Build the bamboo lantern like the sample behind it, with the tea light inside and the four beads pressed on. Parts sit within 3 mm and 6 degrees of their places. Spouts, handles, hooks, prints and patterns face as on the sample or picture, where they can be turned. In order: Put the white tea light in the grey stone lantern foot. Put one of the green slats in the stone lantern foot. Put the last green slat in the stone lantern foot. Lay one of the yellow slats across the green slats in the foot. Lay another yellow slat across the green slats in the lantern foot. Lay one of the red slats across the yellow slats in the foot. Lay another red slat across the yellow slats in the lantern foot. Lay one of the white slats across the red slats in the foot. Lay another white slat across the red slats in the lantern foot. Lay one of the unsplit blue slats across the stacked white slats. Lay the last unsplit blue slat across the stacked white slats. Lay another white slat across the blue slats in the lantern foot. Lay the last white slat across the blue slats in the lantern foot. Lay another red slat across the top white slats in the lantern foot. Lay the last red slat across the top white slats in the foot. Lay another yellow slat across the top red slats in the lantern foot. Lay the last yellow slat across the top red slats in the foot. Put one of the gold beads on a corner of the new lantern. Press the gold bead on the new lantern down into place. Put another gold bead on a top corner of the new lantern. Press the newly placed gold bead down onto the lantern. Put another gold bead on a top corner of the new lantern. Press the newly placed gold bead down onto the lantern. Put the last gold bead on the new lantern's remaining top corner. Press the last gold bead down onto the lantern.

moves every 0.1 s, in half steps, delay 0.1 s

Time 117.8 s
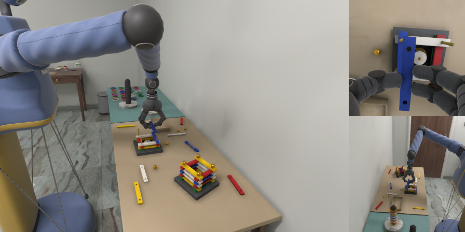C523 R472626503501600501405501467013t500481658i515517659m485517660e475494406

R402504456e494510468
R429508468e496510476
R456510481
hold
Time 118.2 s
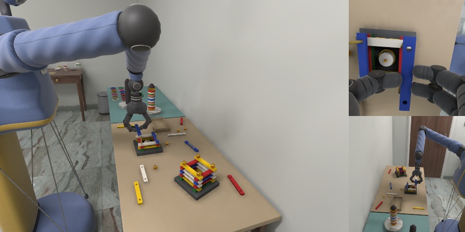C523 R454627495501600501405501467013t500481658i515517659m485517660e474495400

hold
hold
hold
R510500508
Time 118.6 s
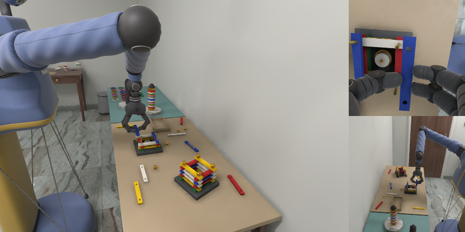C523 R453628494500600500405500467013t500481658i515517659m485517660e474496400

R522504512
R522506512
R513504508
R502504503
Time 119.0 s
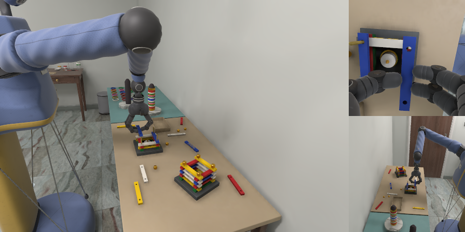C523 R458629496500600500405500467013t500481658i515517659m485517660e474497401

R498504501
R497506499
R498510501
R497518502
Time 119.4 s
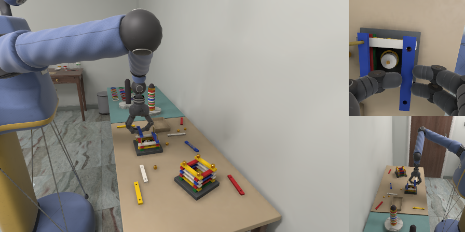C523 R458631496500600500405500467013t500481658i515517659m485517660e475498401

R497526502
R498538501e507526503
R498544501e507528507
R497536499
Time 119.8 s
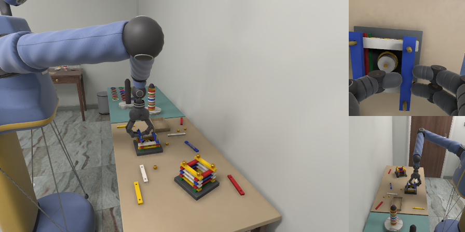C523 R458638497500600500406500467013t500481658i515517659m485517660e476502403

R496522501t500504499m500495498
R498508501
R498500501
hold
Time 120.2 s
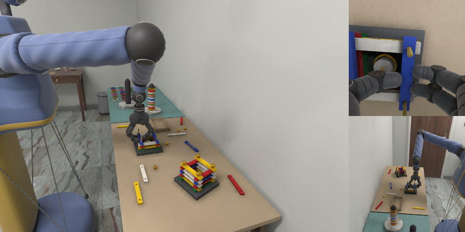C523 R458643497500600500405500467013t500481658i515517659m485517660e477506404

hold
Rt500502499i500498499m500498499
Rt500501500i500499500m500499500
Rt500498500i500502500m500502500
Rt500497500i500503500m500503500
Rt500496500i500504500m500503500
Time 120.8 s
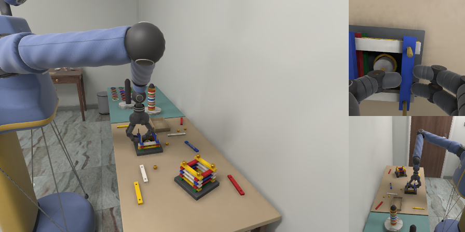C523 R458643497500600500405500467016t500480659i515519660m485518660e477506404

hold
Rm500502500
Rm500502500
R497486499
R497464499
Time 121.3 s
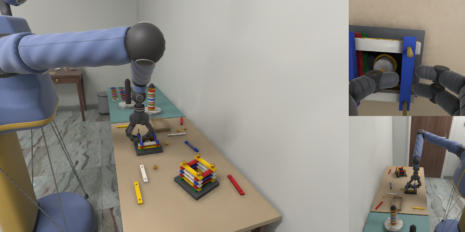C523 R458643497500600500405500467022t500476659i515522660m485521660e477506404

R498438494
R502414482e478450452
R510426450e469458423
R519464411e460488395
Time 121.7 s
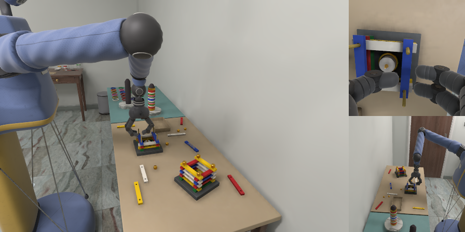C523 R458631494500600500405500467023t500476659i515522660m485522660e474498398

R525506388e456518381
R525534385500502500500e453536380
R524546391e452544390
R524550394e450546399
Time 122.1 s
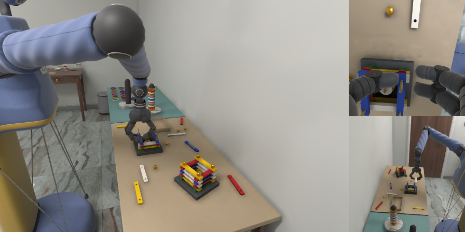C523 R463630473500600501405500468023t500476659i515522660m485522660e464500374

R525552395e448546405
R523552396e445546412
R517544410e448546424
R514530434499502498500e457546437
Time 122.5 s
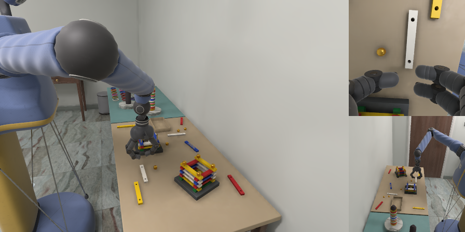C523 R469642450500600501405500468023t500476659i515522660m485522660e453509353

R508516461e471536459
Re488520486
R497498499
hold
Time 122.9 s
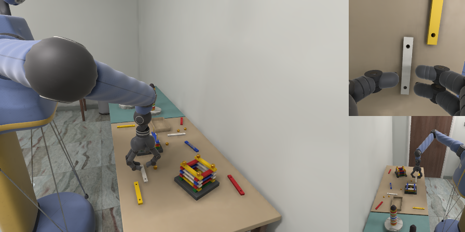C523 R471647439500600501405500469023t500476659i515522660m485522660e447516345

hold
R498514501e499518496
R498532501500498500500e502534499
R497542499e503534501
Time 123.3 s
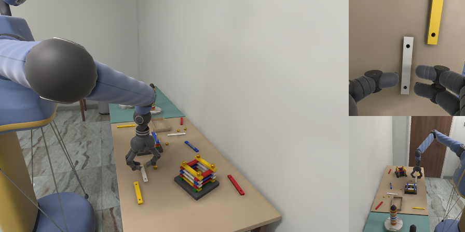C523 R471648440500600500405500469023t500476659i515522660m485522660e447517344

R497542499e503528505
R498530501e505516504
R498516501e501516502
R498502501
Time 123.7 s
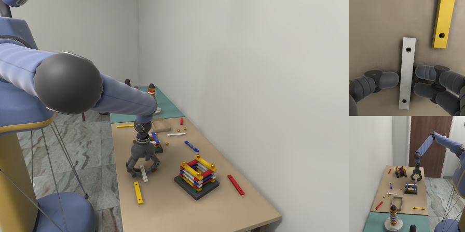C523 R471657439500600500405500468023t500476659i515522660m485522660e448523346

hold
hold
hold
R497500502t500506500i500496500m500495500
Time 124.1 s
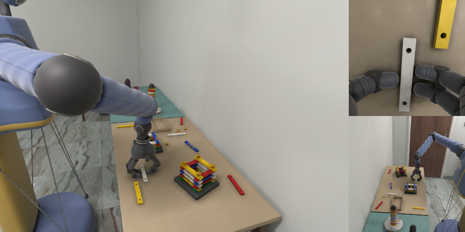C523 R471658439500600500405500468023t500476658i515522660m485522660e448523346

hold
Ri500496500
Rt500498500i500496500m500499500
Rt500499500i500499500
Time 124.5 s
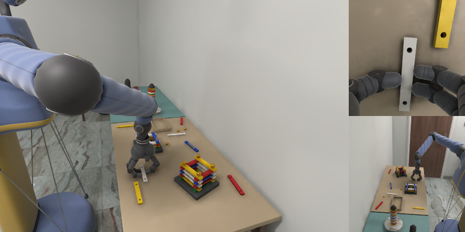C523 R471658440500600501405500468015t500481659i515519660m485518660e448523346

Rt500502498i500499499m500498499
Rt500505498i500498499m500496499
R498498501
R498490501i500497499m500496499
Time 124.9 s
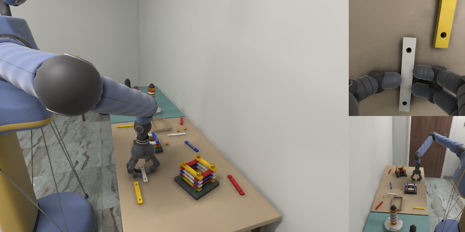C523 R471658440500600500405500468014t500481658i515518659m485517659e448523346

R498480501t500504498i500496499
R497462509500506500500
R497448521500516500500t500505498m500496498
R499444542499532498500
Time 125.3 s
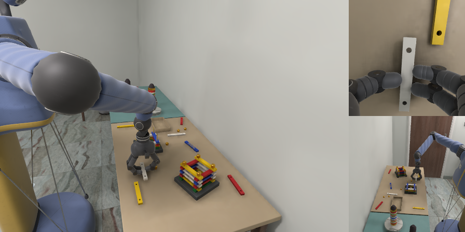C523 R471653441500600501404500471011t500482657i515517659m485516659e448522345

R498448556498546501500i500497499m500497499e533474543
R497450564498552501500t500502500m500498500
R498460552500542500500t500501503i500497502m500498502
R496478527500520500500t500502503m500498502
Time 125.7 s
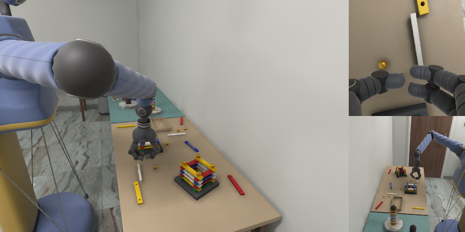C523 R471642452500600500400500504004t500486656i515513658m485512658e454517353

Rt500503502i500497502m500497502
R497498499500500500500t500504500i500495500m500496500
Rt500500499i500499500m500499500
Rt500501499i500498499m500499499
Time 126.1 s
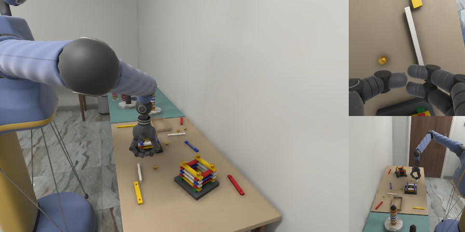C523 R471641454500600500400500509000t500490658i515509660m485509660e455516355

R493490493500494500500t500499500i500502500m500501500
R487484480500486500500t500494500i500507500m500507500
R475496459500474500500t500489501i500512501m500512501
R465518439500460500500t500489500i500511500m500511500
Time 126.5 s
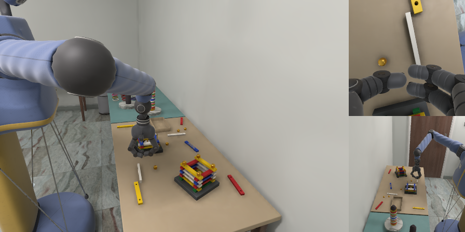C523 R469639451500600500400500501004t500486658i515513660m485512660e453516353

R465526439500460500500
R473522455500470500500
R485512477499482498500
Rm500501500
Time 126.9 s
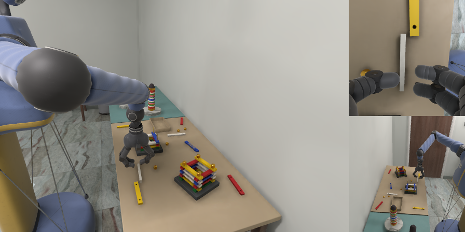C523 R463645440500600500403500476021t500477658i515521660m485521660e444520342

hold
hold
R497512499501500494500
R498526497504500488500e484514482
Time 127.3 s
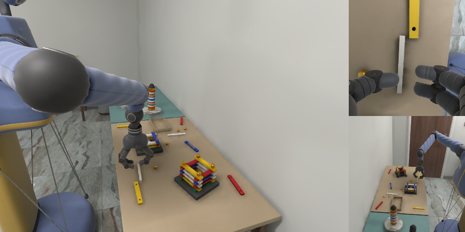C523 R463645439501600500403501474022t500477658i515522660m485522660e444520341

R495532496504500488500e484514482
R494530499502500489500
R497524502
R498516501501500497500
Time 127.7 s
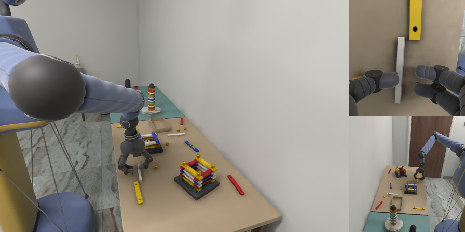C523 R463653438509600502404509474022t500477658i515522660m485522660e442523339

hold
R497500499
R501498502t500500501
R505498504
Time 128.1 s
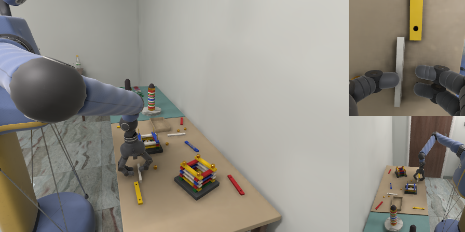C523 R463654439510600502404510474022t500477658i515522660m485522660e442524339

R508498505t500499501
R508500505
R507502503
R505502504t500498502
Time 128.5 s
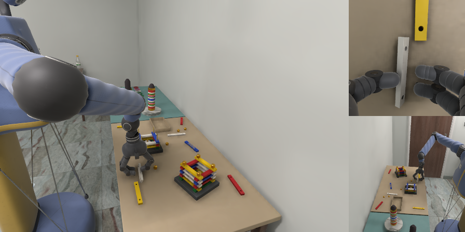C523 R465654439510600502404510474022t500477658i515522660m485522660e443524340

R505492504499500503500
R504480502498500508500
R504468502496500512500t500501500
R502464503495500515500t500501499
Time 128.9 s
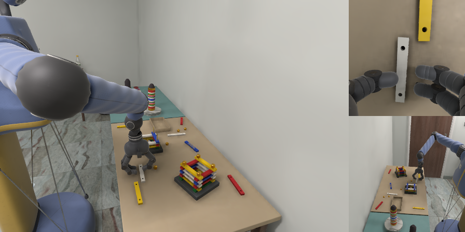C523 R466652439506600502404506474024t500475660i515522660m485522660e444523341

R499474503
R498488501
hold
hold
R504492502
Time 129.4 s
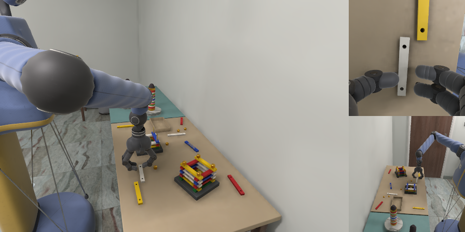C523 R466648439500600500403500474023t500476659i515522660m485522660e445521343

R508488505500498500500
R506490506
hold
hold
